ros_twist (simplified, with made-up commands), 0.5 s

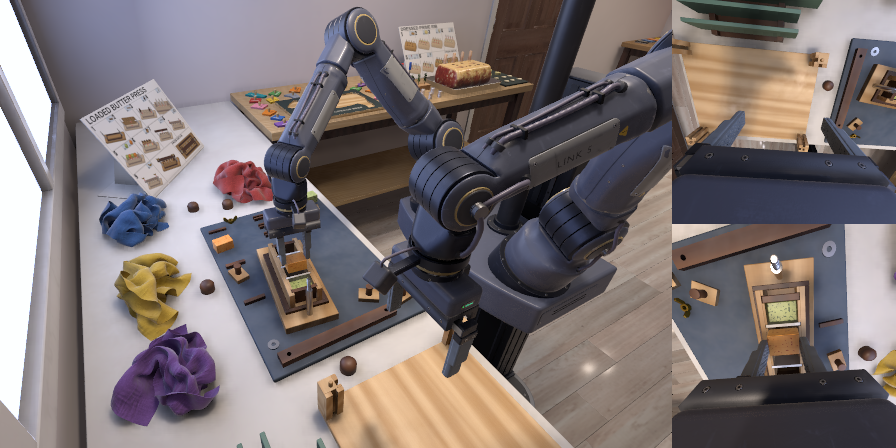R 493 -133 920, 0 5 -100, 99 -13 -1, 44. L 471 250 1064, 0 0 -100, 0 -100 0, 110. Base. Camera 743 493 1486, -40 -71 -58, -88 48 2

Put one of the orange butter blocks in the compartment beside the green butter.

right_twist: {linear: {x: -0.002, y: -0.001, z: -0.008}, angular: {x: -0.01, y: 0.00, z: 0.01}}
right_gripper: {position: 0.041}
left_twist: {linear: {x: 0.000, y: 0.000, z: 0.000}, angular: {x: 0.00, y: 0.00, z: 0.00}}
left_gripper: {position: 0.110}
cmd_vel: {linear: {x: 0.000, y: 0.000}, angular: {z: 0.000}}
